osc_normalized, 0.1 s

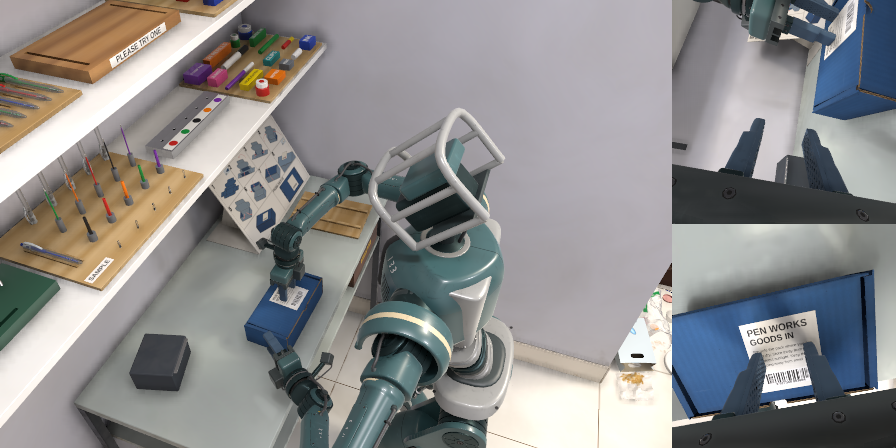R 428 -26 839, 6 1 -100, -1 -100 -1, 40. L 374 177 893, 80 -59 -8, -10 1 -100, 40. Base. Camera -53 819 1984, 27 -68 -68, -93 -36 -1

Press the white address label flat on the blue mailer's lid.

[-0.009, 0.001, -0.018, 0.007, 0.027, 0.000, 0.27, 0.000, 0.000, 0.000, 0.000, 0.000, 0.000, 0.27, 0.000, 0.000, 0.000]
